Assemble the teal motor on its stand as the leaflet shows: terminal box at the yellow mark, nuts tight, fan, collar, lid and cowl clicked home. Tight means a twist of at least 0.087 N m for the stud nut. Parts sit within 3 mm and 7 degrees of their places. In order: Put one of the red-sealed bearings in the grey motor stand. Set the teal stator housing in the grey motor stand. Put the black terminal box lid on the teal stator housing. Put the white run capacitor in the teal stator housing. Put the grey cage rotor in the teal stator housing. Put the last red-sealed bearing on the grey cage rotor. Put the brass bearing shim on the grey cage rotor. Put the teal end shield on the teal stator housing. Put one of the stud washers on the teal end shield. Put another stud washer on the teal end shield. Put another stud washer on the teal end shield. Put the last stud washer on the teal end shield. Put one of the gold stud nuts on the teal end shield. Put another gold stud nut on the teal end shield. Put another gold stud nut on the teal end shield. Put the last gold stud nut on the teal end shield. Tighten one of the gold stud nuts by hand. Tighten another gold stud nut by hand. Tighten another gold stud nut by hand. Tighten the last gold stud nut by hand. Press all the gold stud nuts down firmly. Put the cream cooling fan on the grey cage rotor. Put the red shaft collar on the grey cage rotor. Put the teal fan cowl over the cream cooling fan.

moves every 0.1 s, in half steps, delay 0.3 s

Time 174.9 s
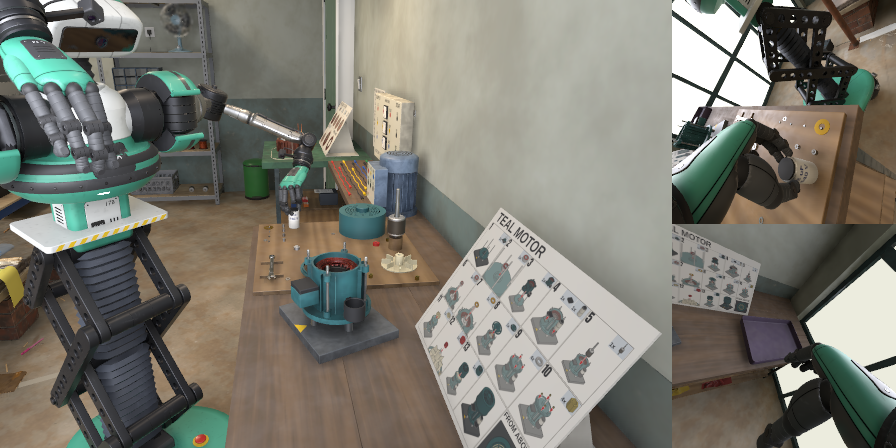C520 R419527390499600500580501440096t515488623i521606624m504606625r487607622l472604602e328518381 L466614598514599491557500582031t515478625i524433626m506433626r490460566l479461559e401533614

Li498514496m499514495r500500497l501499497
Li498515496r500500497
L500490500l500500498
L500480500r500500497l500500498
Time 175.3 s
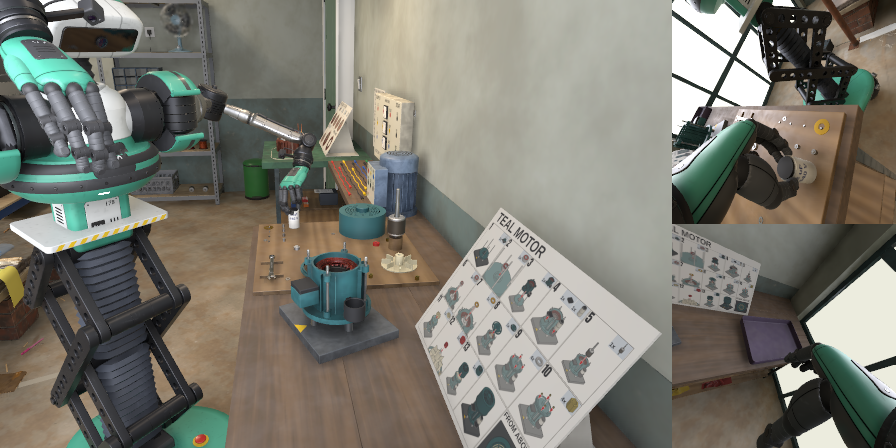C520 R419527390499600500580501440096t515488623i521606624m504606625r487607622l472604602e328518381 L466614598514599491557500582027t515475624i523432625m506433625r490460563l479461557e401533614

L498470500
L500464500r500499497l500499498
L500464498e490496499
L500470500e492500499
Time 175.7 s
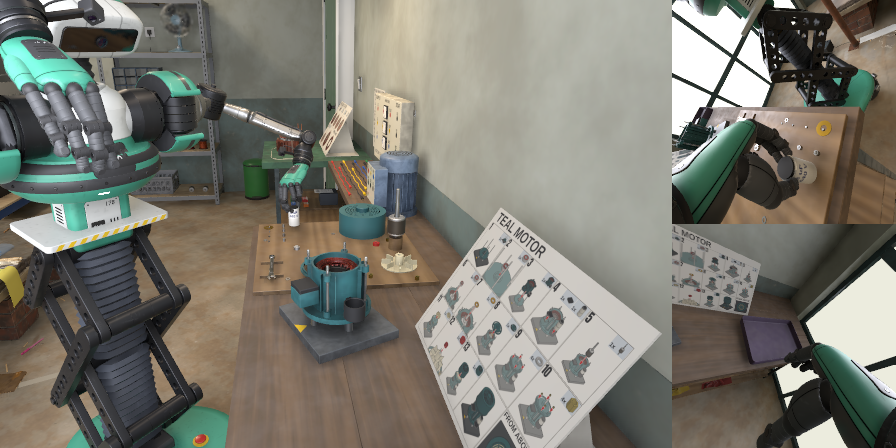C520 R419527390499600500580501440096t515488623i521606624m504606625r487607622l472604602e328518381 L465611598514599491557500582027t515475624i523433625m505433625r490460560l479460554e400532614

L500482500r499499499l500499498
hold
hold
Lr500499499
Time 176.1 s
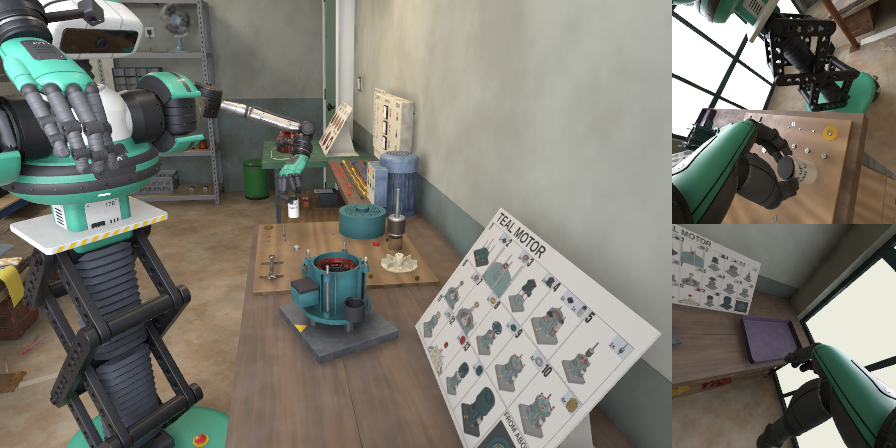C520 R419527390499600500580501440096t515488623i521606624m504606625r487607622l472604602e328518381 L465604598514599491557499582027t515475624i523433625m505433625r490459557l479459552e398531614

L500498498
L505494482500494500500
L511488461500484500500
L516482437500476500500
L522476417500468500500
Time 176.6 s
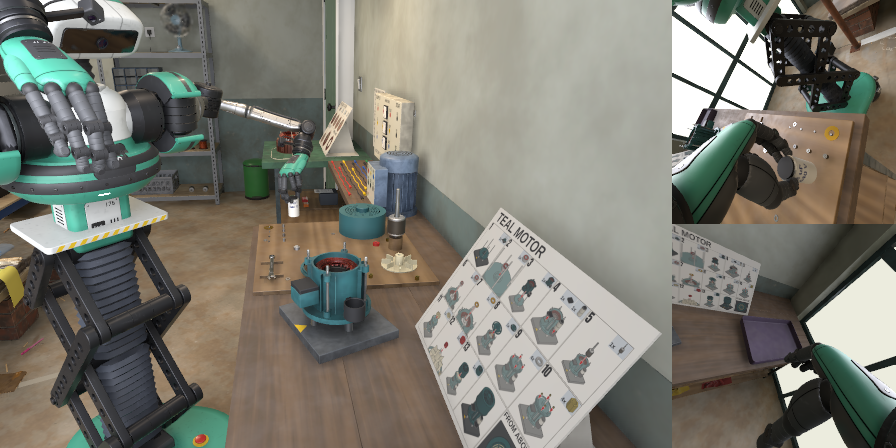C520 R419527390499600500580501440096t515488623i521606624m504606625r487607622l472604602e328518381 L466604597514599491556500583027t515475624i523433625m505433625r490458556l478458551e398531614

L524472407500464500500
L524472403498464500500
L524472403498464500500
L524472403498462500500
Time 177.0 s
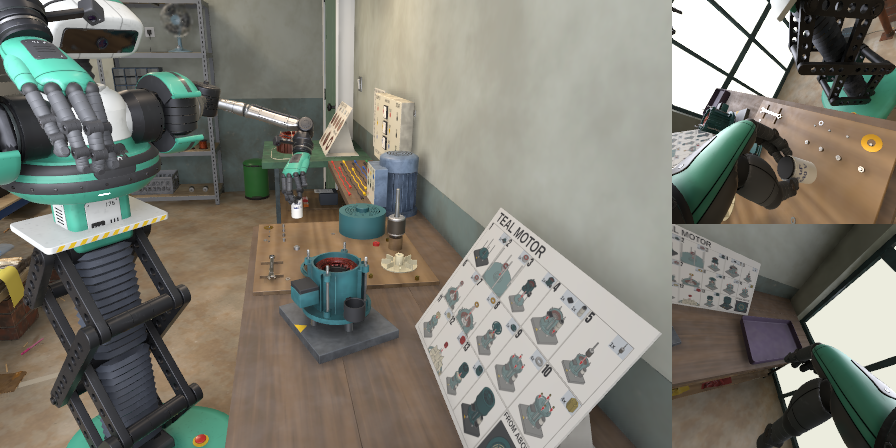C520 R419527390499600500580501440096t515488623i521606624m504606625r487607622l472604602e328518381 L470600582515599494539499592027t515475624i523433625m505433625r490458556l478458551e397530614

L526472404498462500500
L526472404498462500500
L526472404498464500500e538486499
L526472404498464500500t502473491r500499500e546486497
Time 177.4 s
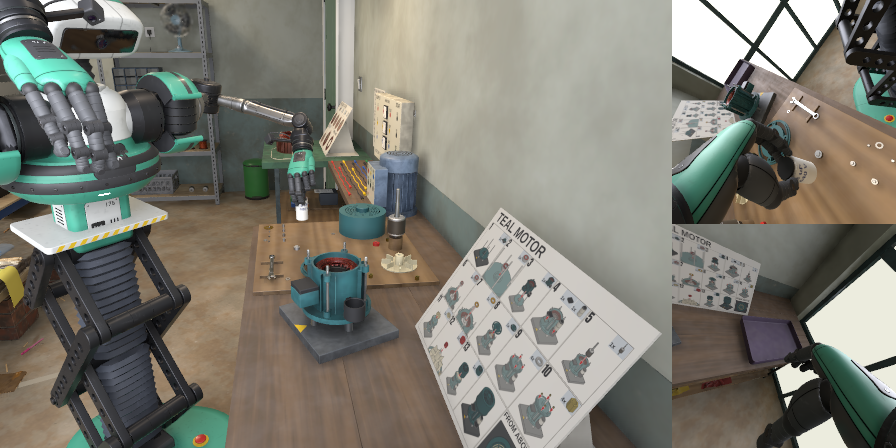C520 R419527390499600500580501440096t515488623i521606624m504606625r487607622l472604602e328518381 L476594561516599499512499599027t515475624i523433625m505433625r490458556l478458551e398528614

L526472404500462498500e559480492
L525472401500462498500
L527472402498464500500
L526474404498464500500
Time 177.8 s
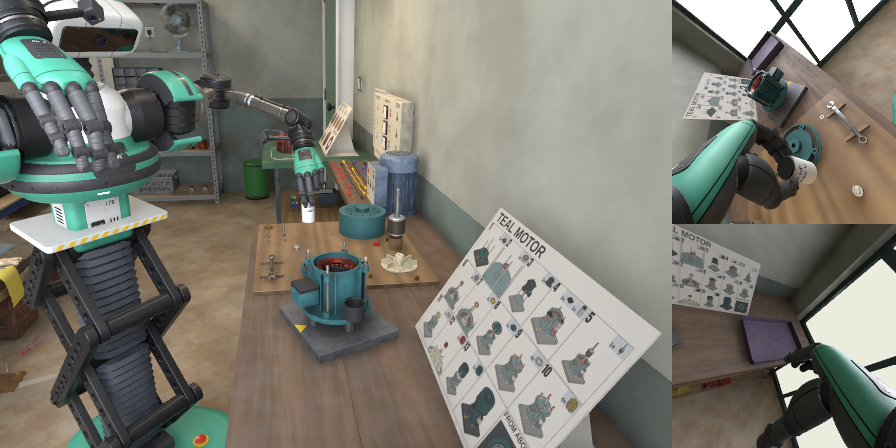C520 R419527390499600500580501440096t515488623i521606624m504606625r487607622l472604602e328518381 L481588541515599503484500599027t515475624i523433625m505433625r490457556l478458551e407525614

L526472404498464498500
L528472404500462498500
L528472404500462498500
L531472402500462498500
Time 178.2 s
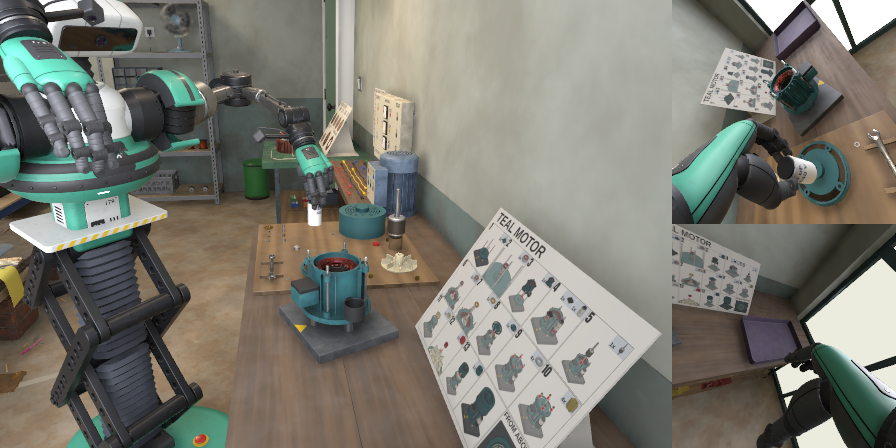C520 R419527390499600500580501440096t515488623i521606624m504606625r487607622l472604602e328517381 L487583520513599507457500591027t514475624i523433625m505433625r490457556l478458551e424522610

L531470402500462498500
L530470404500462498500
L530472404500462496500e584528387
L529472402500464496500
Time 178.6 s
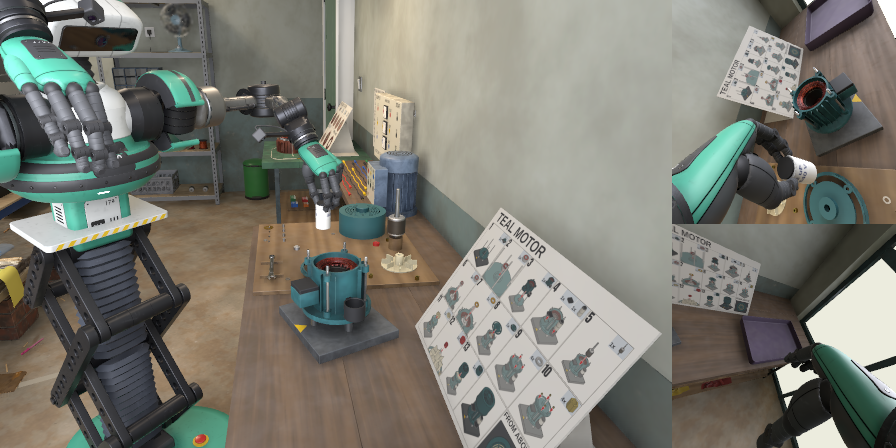C520 R419527390499600500580501440096t515488623i521606624m504606625r487607622l472604602e328517381 L493577499511599510434500575027t514475624i523433625m505433625r490457556l478458551e447530597

L529470402500464498500
L528470404500462498500
L528472404500462498500
L528474404500462498500
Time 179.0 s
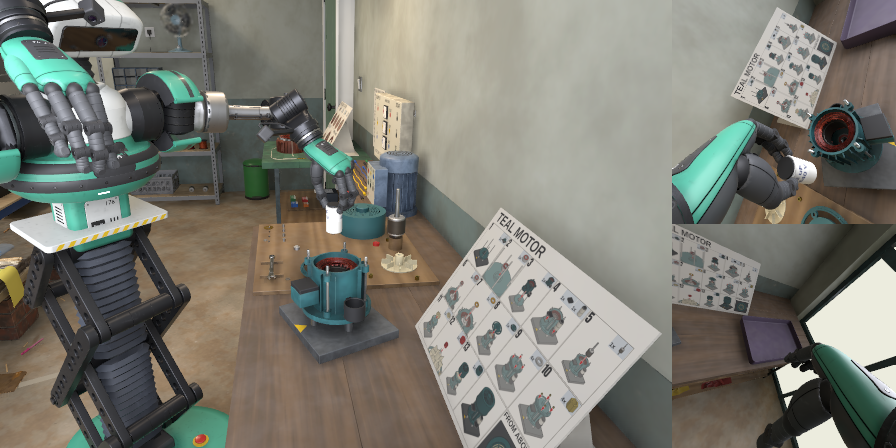C520 R419527390499600500580501440096t515488623i521606624m504606625r487607622l472604602e328518381 L499571478508599512416500554027t514475624i523433625m505433625r490457556l478458551e465536573

L528484404500462498500e505484370
L528498406500464496500
L524530417500468496500
L518562433500474498500
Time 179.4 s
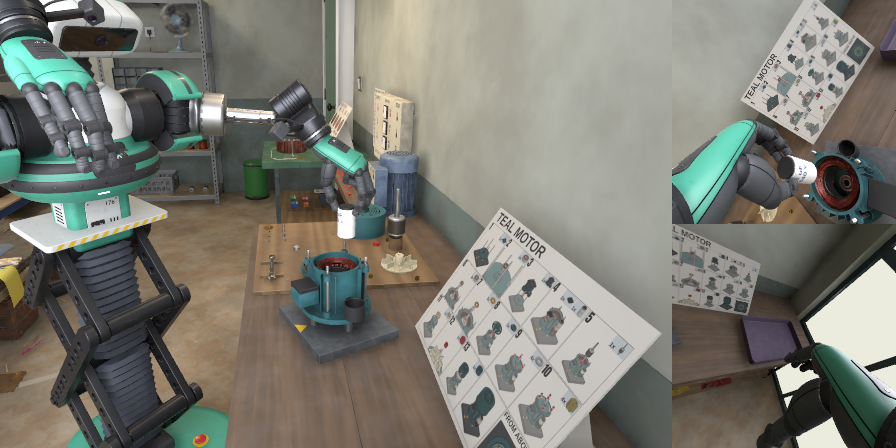C520 R419527390499600500580501440096t515488623i521606624m504606625r487607622l472604602e328518381 L505566457504599514404500528027t514475624i523433625m505433625r490457556l478458551e472537544

L513586459498484498500
L507592482498492498500
L504578498
L500554500e498518502
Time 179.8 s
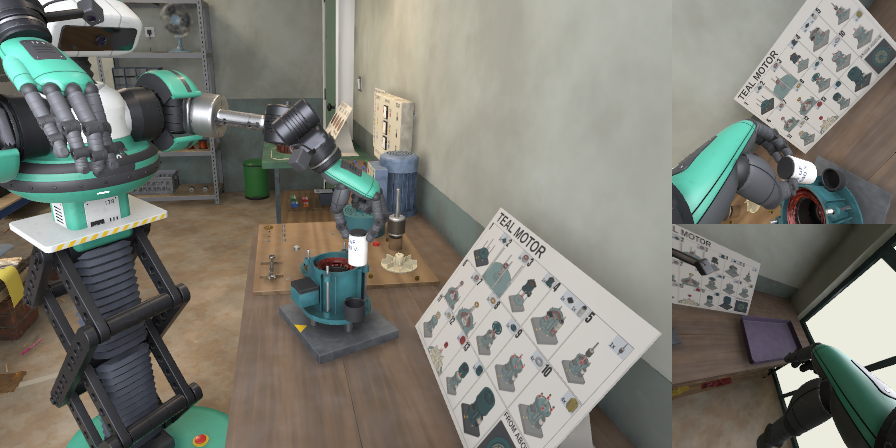C520 R419527390499600500580501440096t515488623i521606624m504606625r487607622l472604602e328517381 L509575440501599515400500507027t514475624i523433625m505433625r490457556l478458551e469537520

L500528500
L500508500
hold
hold
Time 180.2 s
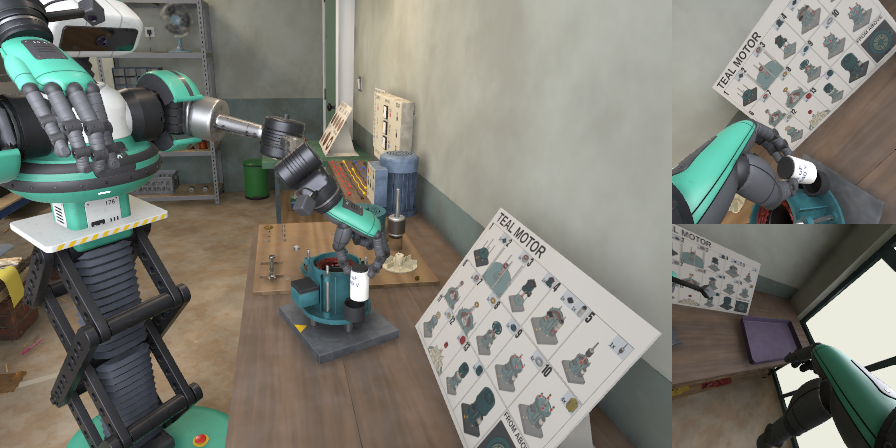C520 R419527390499600500580501440096t515488623i521606624m504606625r487607622l472604602e328518381 L510590439501599514400501504027t514475624i523433625m505433625r490457556l478458551e467544517

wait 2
L495498510
L491498517
L489506515
L493516512
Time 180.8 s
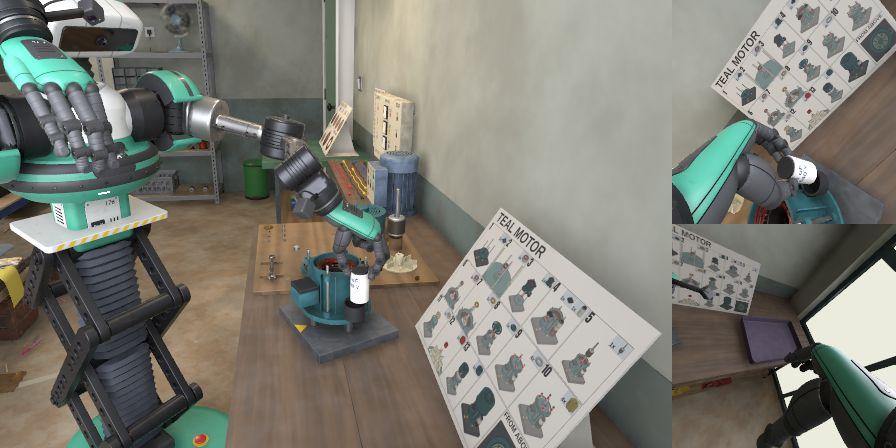C520 R419527390499600500580501440096t515488623i521606624m504606625r487607622l472604602e328518381 L510590439502599514400501504027t514475624i523433625m505433625r490457556l478458551e467544517

L496524506
L498524502
L500514500
L500506500
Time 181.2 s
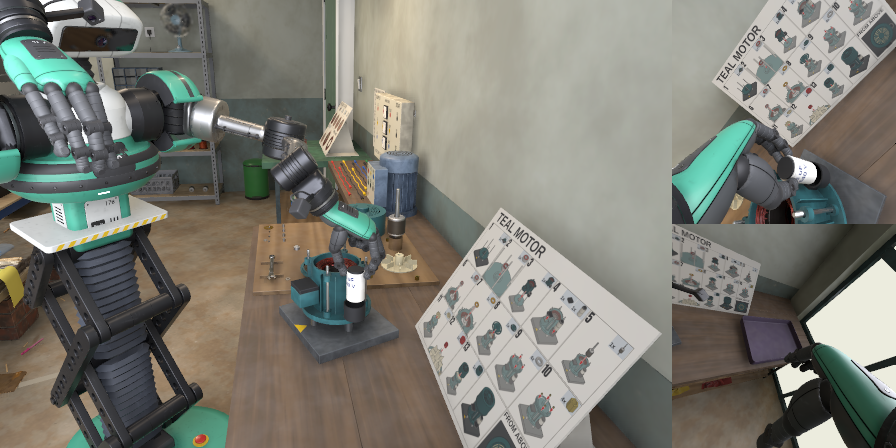C520 R419527390499600501580501440096t515488623i521606624m504606625r487607622l472604602e328518381 L508592442502599514400501504027t514475624i523433625m505433625r490457556l478458551e468545521

hold
hold
L500508500
L500520500
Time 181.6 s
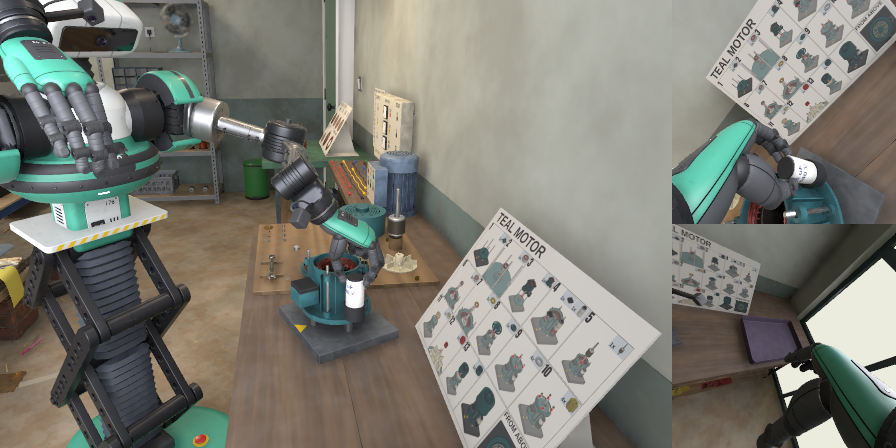C520 R419527390499600501580501440096t515488623i521606624m504606625r487607622l472604602e328518381 L508595442502599514400501504027t514475624i523433625m505433625r490457556l478458551e468547521

L500524502
L500520500
L500514502
Lt502476493i499514496m501513495r500500499
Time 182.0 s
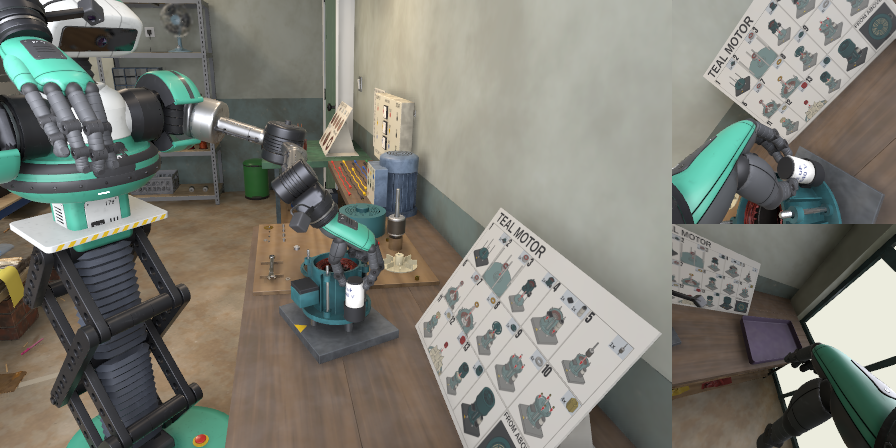C520 R419527390499600501580501440096t515488623i521606624m504606625r487607622l472604602e328518381 L508598442501599514400501504027t514475624i523433625m505433625r490457556l478458551e467548521

Lt502474492m500514495
Lt502473491i498515495m500514494
Lt502479494i498511497m499511496
Lt500493499i499504499m500504499
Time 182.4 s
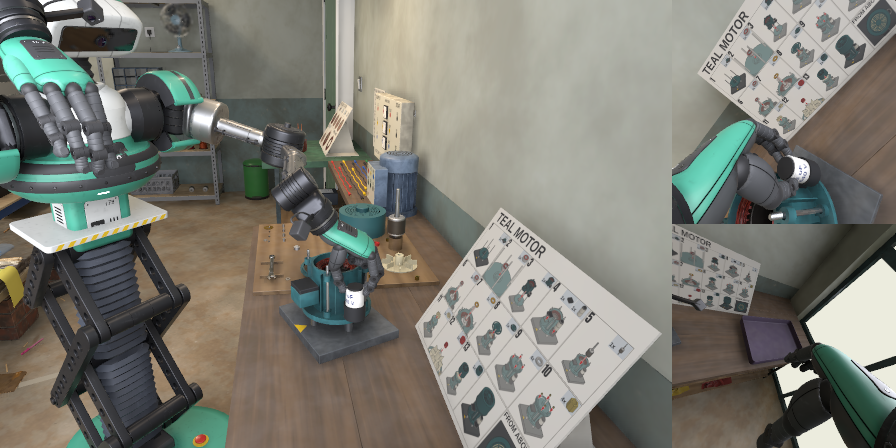C520 R419527390499600501580501440096t515488623i521606624m504606625r487607622l472604602e328518381 L508600442502599514400501504027t514475624i523433625m506433625r490457556l478458551e467549521

Lt500501500i500499500m500499500
Lt500501500i500498500m500498500
Lt500502500i500498500m500498500
Lt499502500i500498500m500498500
Lt499506500i500495500m500494500r500501502l500501501
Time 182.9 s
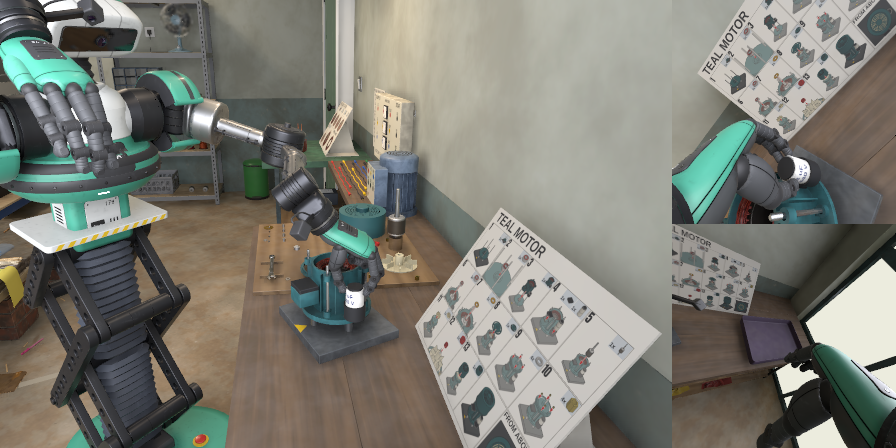C520 R419527390499600501580501440096t515488623i521606624m504606625r487607622l472604602e328518381 L508600442502599514400501504029t515476624i524432625m506432626r490457556l478458550e467549521

Lt499508500i500493500m500493500r500501504l500501503
Lt498509500i500495500l501502506
Lr500501506l500500504
Ll500501502
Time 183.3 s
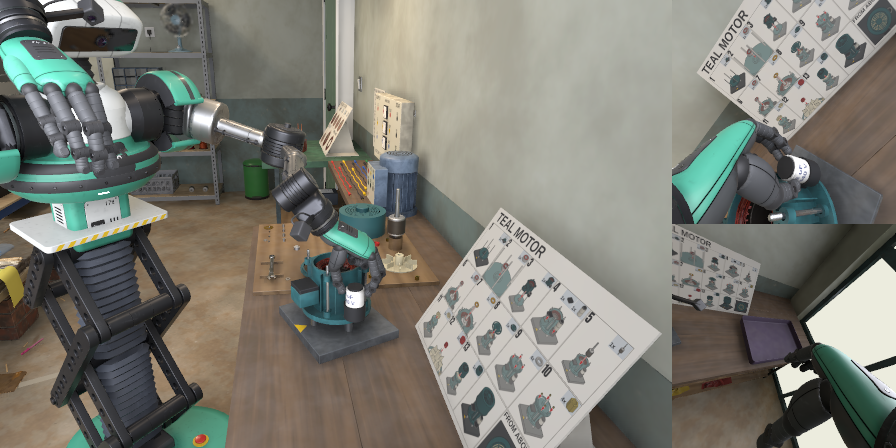C520 R419527390499600501580501440096t515488623i521606624m504606625r487607622l472604602e328518381 L508601442501599514400501504036t516478624i524428625m506428626r490458557l478459551e467549521

Lr500500504l500500502
L498496502r500500502
L498480502t497504500r500500502
L498460502l500500502
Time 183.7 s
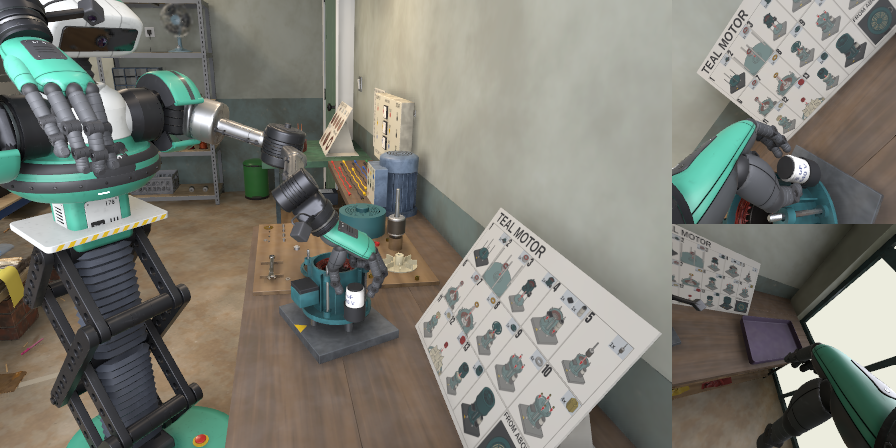C520 R420527390499600501580501440096t515488623i521606624m504606625r487607622l472604602e328518381 L508601442502599514400501504044t516483624i524424625m506423626r490459563l478460556e467549521

L498434502t496504500e508468503
L498420502r500501501
L498426500t498502500
L500446500t501498500
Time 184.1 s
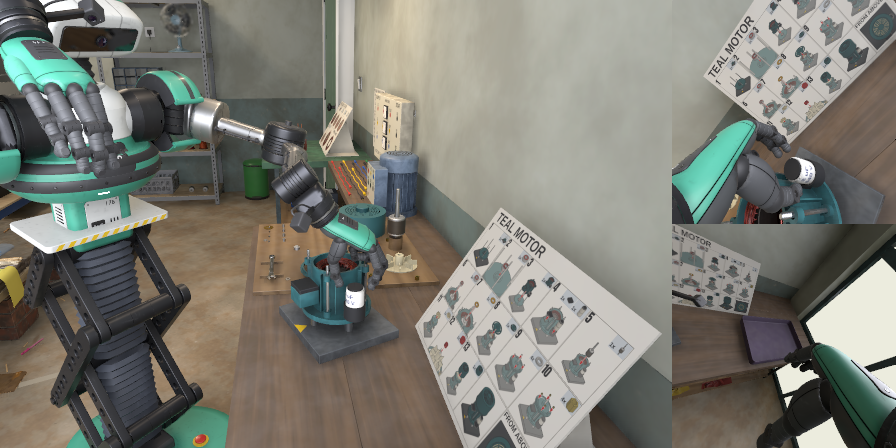C520 R420527390499600501580501440096t515488623i521606624m504606625r487607622l472604602e328518381 L508595442502599514400501504044t516483624i524424625m506423626r490459565l478460558e467548521

L500470498t502497500l501501501
L500490500t502497500
hold
hold
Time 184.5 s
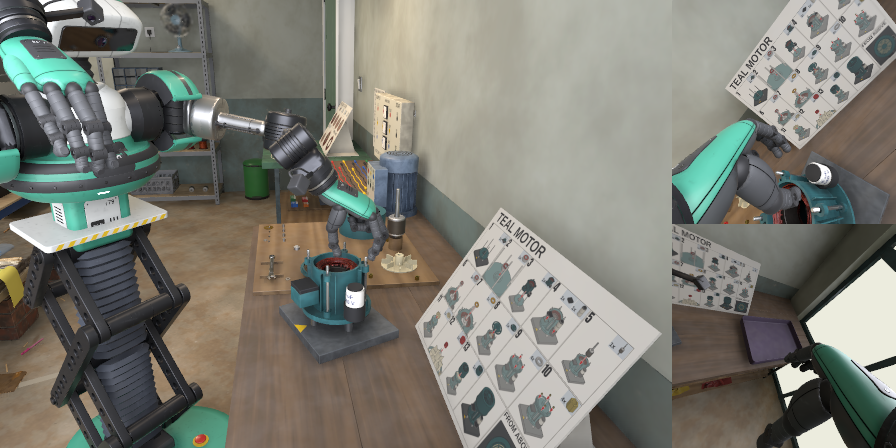C520 R419527390499600500580501440096t515488623i521606624m504606625r487607622l472604602e328518381 L508581442502599514400501504047t513485624i524424625m506423626r490460566l478460559e469541521

hold
Lt500503501i499495501m500505498
Lt500512501i497486501m499518488
Lt500522500i495476500m499531468
Lt501525498i493476498m500527459
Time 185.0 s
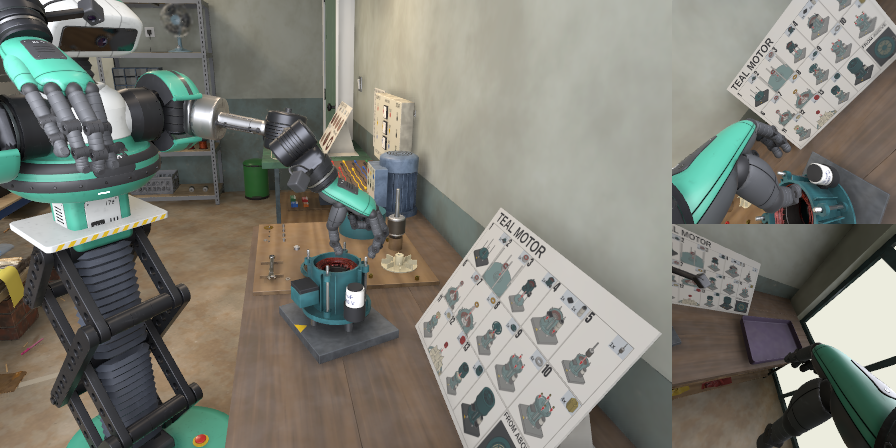C520 R419527390499600501580501440096t515488623i521606624m504606625r487607622l472604602e328518381 L508581442501599514400501504045t515483624i524424625m506423626r490460566l479461560e469541521

Li494484497m501515465
Lm501503482
Lt500503499m501502493
Lm500500495
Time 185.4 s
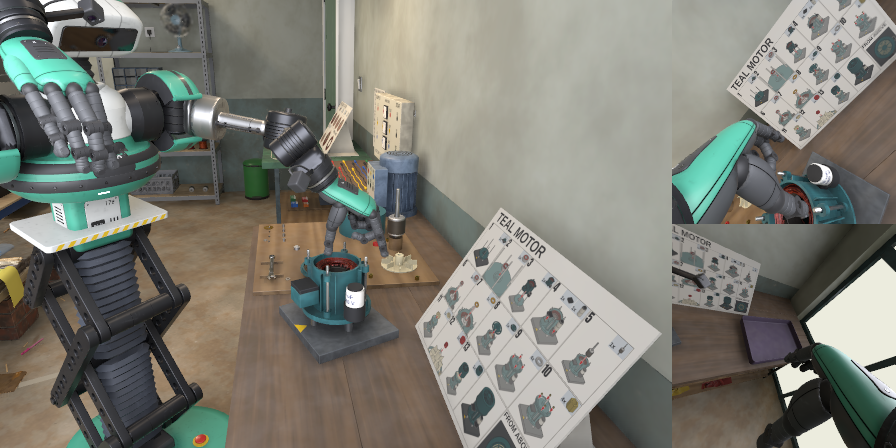C520 R419527390499600501580501440096t515488623i521606624m504606625r487607622l472604602e328518381 L508581442501599514400501504065t515507624i518398625m505455589r490460566l479461560e469541521

L502500502t500494501i500502501
L505500514500502500500t500488501i500508501
L510498531500504500500t500485500i500511501
L515498549498506500500t499487496i499512501
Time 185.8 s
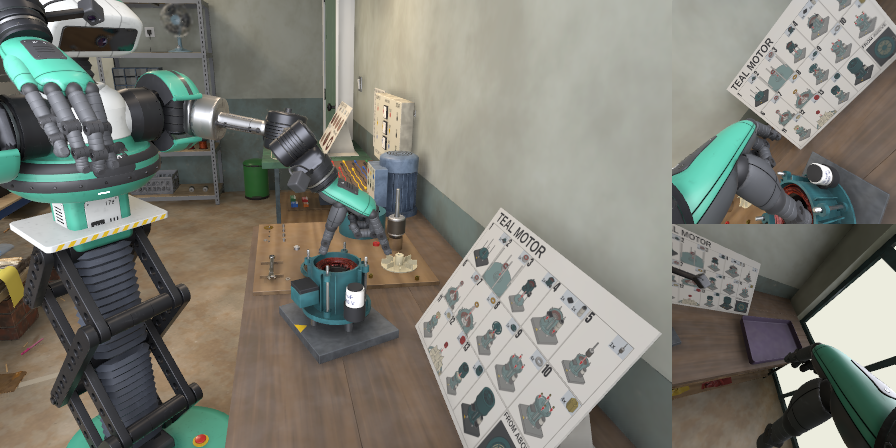C520 R419527390499600501580501440096t515488623i521606624m504606625r487607622l472604602e328518381 L508581442501599514400501504071t515512623i515394624m506457576r490460566l479461560e469541521

L520500565496508502500t500488489i500507499
L523500578498508502500t501488484i500509491e510496585
L525498582498508502500t501491486i500510485
L527498582498510502500t501489491i501511483
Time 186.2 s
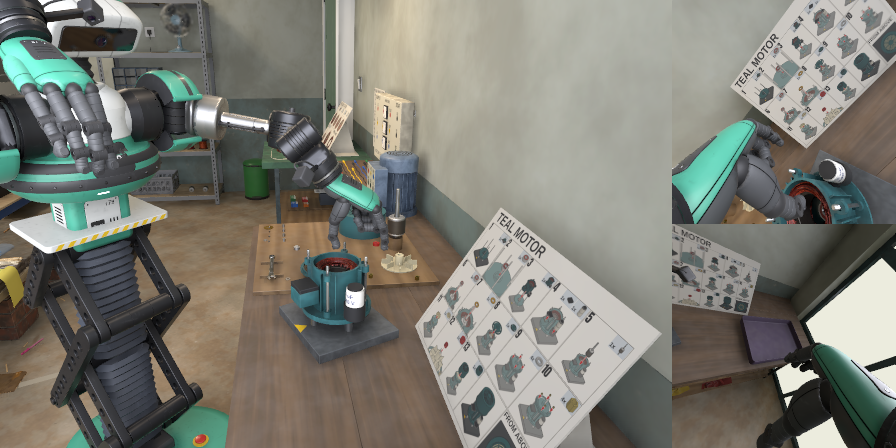C520 R419527390499600501580501440096t515488623i521606624m504606625r487607622l472604602e328518381 L511581450502599513400501508048t515495622i515408626m506457574r490460566l479461560e470541528

L527500584498510502500t500489497i501510489
L525498584498508500500t501489499i502510496
L525498584496508502500i501510499
L527498584496510502500t500503500i500501500
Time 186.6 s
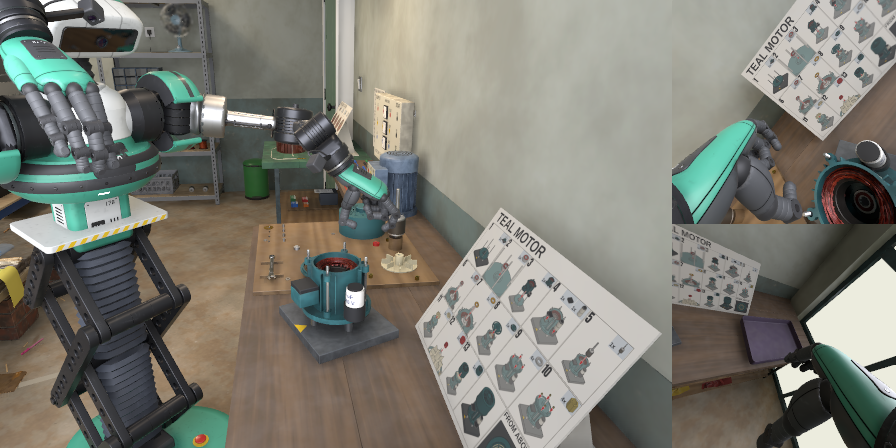C520 R419527390499600501580501440096t515488623i521606624m504606625r487607622l472604602e328518381 L516580468502599511401501515027t517481607i516421610m506457574r490460566l479461560e471541547

L527500584498510502500t500499499i501504498m500500498r500499498l500500498
L527500582498510502500t499503500i500504500m500499500r499500500l500499500e471480570
L525498582498510502500t500498500l500500501
L527496584496508500500i500500501m500500501r500500501l500500501
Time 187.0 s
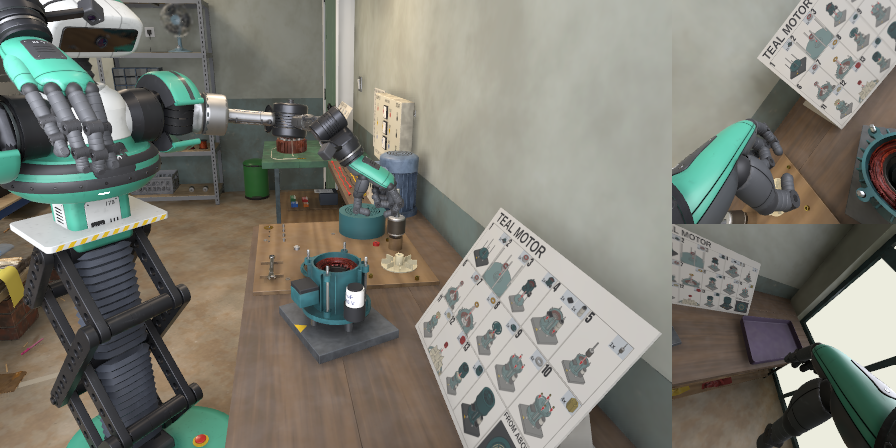C520 R419527390499600501580501440096t515488623i521606624m504606625r487607622l472604602e328518381 L522580486503600508402501522017t517475606i517430608m506457574r490460566l479461560e467540566

L527500584496508502500t501492498i501506498m500500499r500500499l500500499
L527500582498510502500t500499500i500501500m500500501r501500500l501500500
L527498584498508502500t500499499i500503499m500500501
L527498584498508502500t500502501i500498501m500500501r500500501l500500501
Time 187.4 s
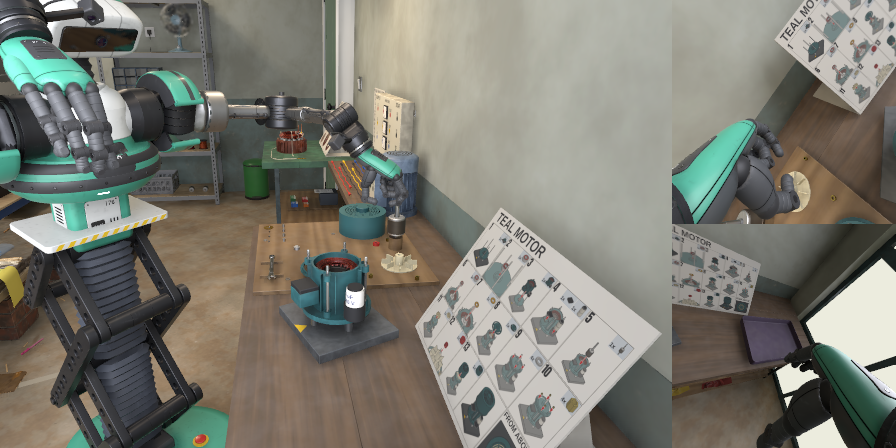C520 R419527390499600501580501440096t515488623i521606624m504606625r487607622l472604602e328518381 L528580504503600506404501529014t517474606i517433608m506456574r490460566l479461560e460536581

L527498582498510500500
L527500582496510502500i500499501
L527498584496508502500
L527498584498508500500
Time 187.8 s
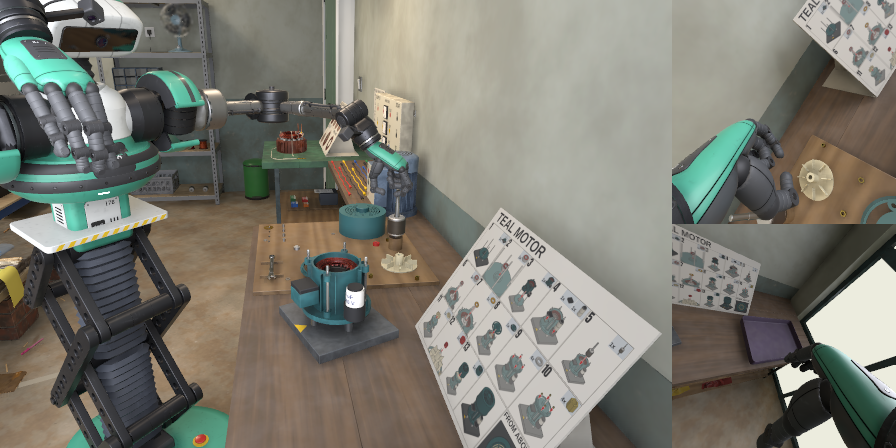C520 R419527390499600501580501440096t515488623i521606624m504606625r487607622l472604602e328518381 L534580523502600504407500536011t517472606i518435607m506456574r490460566l479461560e453533591

L527498582498508502500
L525500578498508502500
L523498572498508500500
L518498555498506500500
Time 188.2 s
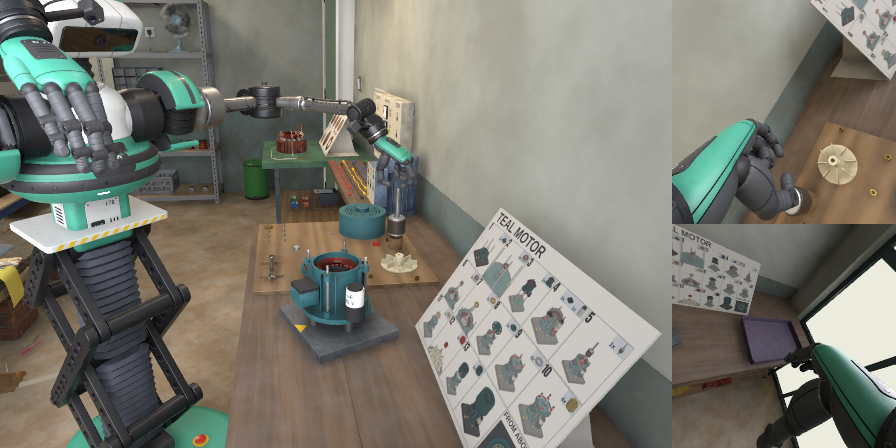C520 R419527390499600501580501440096t515488623i521606624m504606625r487607622l472604602e328518381 L539580541501600502409500542012t517472606i518435608m506456574r490460566l478461560e447530597

L511500539500504500500
L507500520500502500500
hold
hold
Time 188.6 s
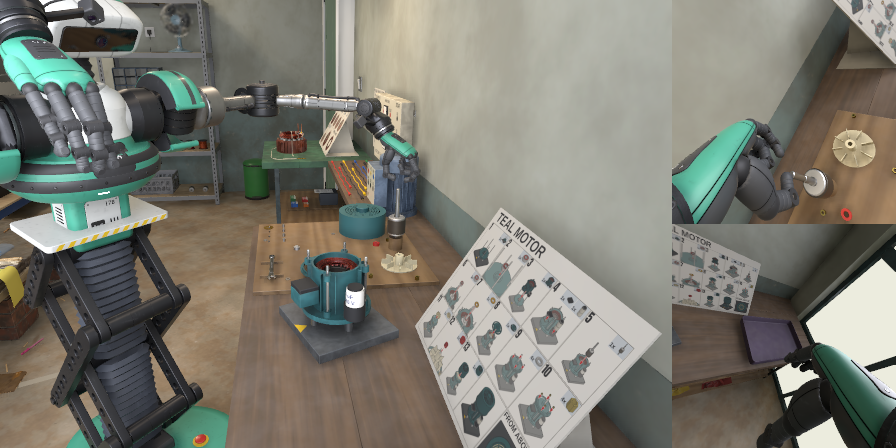C520 R419527390499600500580501440096t515488623i521606624m504606625r487607622l472604602e328518381 L544580555500600500412500547012t517472606i518435608m506456574r490460566l478461560e445529598

hold
L494516494
L491534491500500502500
L492546495
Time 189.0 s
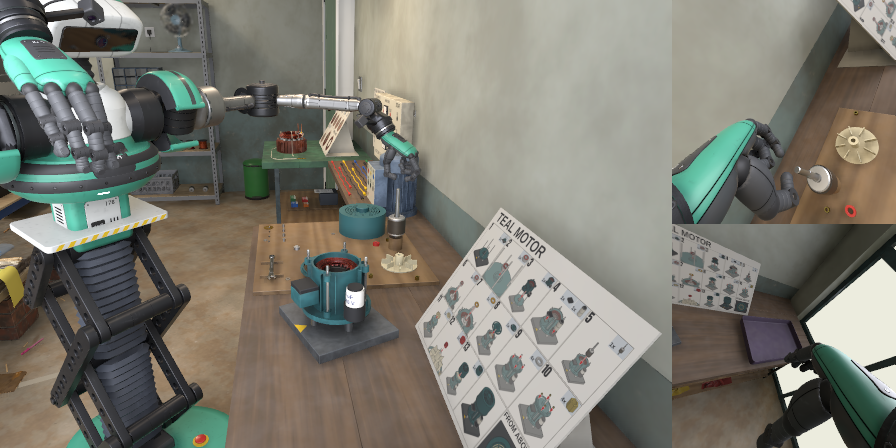C520 R419527390499600501580501440096t515488623i521606624m504606625r487607622l472604602e328518381 L544580556500600500412500547012t517472606i518435608m506456574r490460566l478461560e445529598

L496548498
L500540498
L500528500
hold
